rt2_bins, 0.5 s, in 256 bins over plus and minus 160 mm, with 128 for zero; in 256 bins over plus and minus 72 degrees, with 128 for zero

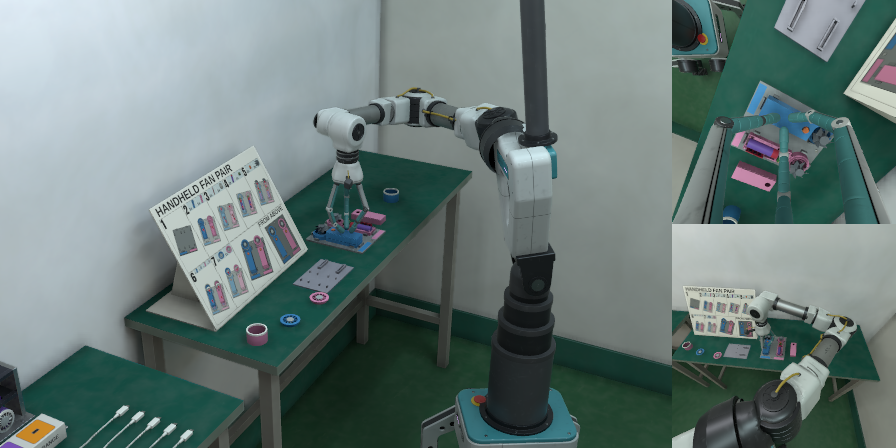R 450 -273 51, 1 -1 -100, 86 -52 1, 15, tips 0 -13 199, 12 7 199, -12 7 199. Base. Camera 551 1823 1097, -3 -90 -44, -100 3 0

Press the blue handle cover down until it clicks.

0 132 126 126 129 128 128 232 128 128 128 128 128 128 128 128 128 128 128 128
